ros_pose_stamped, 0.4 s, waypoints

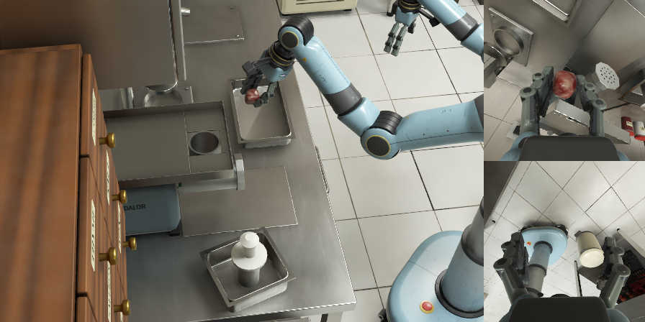R 516 -241 928, 0 0 -100, 0 -100 0, 104. L 628 384 1112, 34 23 -91, -90 34 -25, 34. Camera -97 1392 2333, 39 -51 -76, -79 -61 1
right_pose: {position: {x: 0.5158, y: -0.2412, z: 0.9284}, orientation: {x: -1.000, y: 0.000, z: 0.001, w: 0.000}}
right_gripper: {position: 0.1040}
left_pose: {position: {x: 0.6281, y: 0.3843, z: 1.1116}, orientation: {x: -0.572, y: 0.793, z: -0.008, w: 0.208}}
left_gripper: {position: 0.0340}

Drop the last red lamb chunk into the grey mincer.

right_pose: {position: {x: 0.5156, y: -0.2409, z: 0.9286}, orientation: {x: -1.000, y: 0.000, z: 0.000, w: 0.000}}
left_pose: {position: {x: 0.6332, y: 0.4763, z: 1.1716}, orientation: {x: -0.571, y: 0.793, z: -0.007, w: 0.212}}
left_gripper: {position: 0.0313}
